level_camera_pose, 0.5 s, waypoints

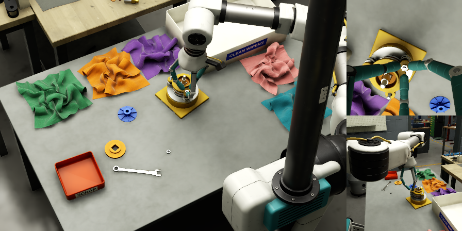R 120 1371 1051, -2 100 9, -78 4 -62, 15, tips 0 -14 199, 12 7 199, -12 7 200. Base. Camera 1468, 5 82 57, 100 -6 0
R530843513498600509422504438015t500500500i500500500m500500500 B500500500

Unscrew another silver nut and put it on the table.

R530843513498600509413503451015m500499500
